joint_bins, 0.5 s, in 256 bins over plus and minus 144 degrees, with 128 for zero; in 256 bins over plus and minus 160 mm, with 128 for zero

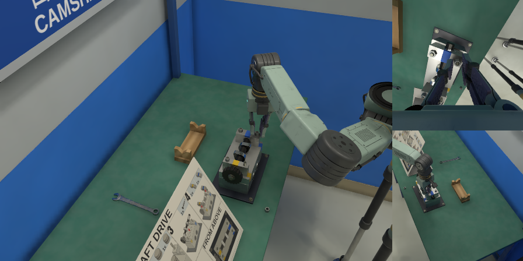R joints -72 108 74 128 66 90 10, 578 21 152, 1 0 -100, -93 -36 -1, 19. Torso joints 619. Base. Camera 418 909 945, 29 -68 -67, -93 -37 -3

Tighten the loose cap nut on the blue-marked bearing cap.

128 129 128 128 127 127 75 41 128 128 128 128
